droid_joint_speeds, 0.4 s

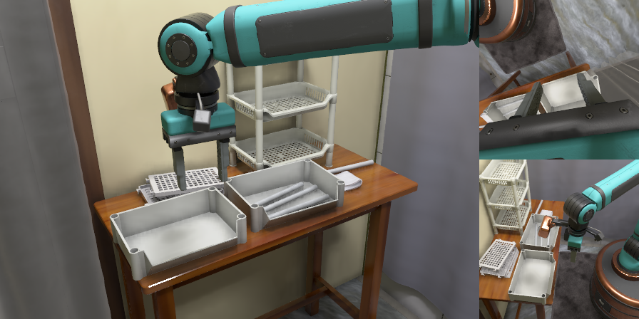R joints -49 -4 103 0 81 50, 422 418 251, 0 0 -100, 1 100 0, 62. Camera -232 623 598, 84 -35 -42, -40 -92 -3

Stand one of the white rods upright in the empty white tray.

[0.17, -0.04, 0.17, -0.12, -0.19, 0.42, 0.77]
